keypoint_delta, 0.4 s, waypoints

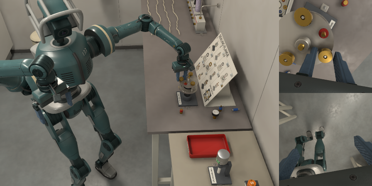R -329 794 749, 0 100 0, -69 0 -73, 110. L 214 1160 1341, 0 100 0, -96 0 -29, 33. Base. Camera 1337, -2 69 73, 100 3 0

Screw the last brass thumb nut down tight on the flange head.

R500500500 L500500500532500465468500535 B500500500
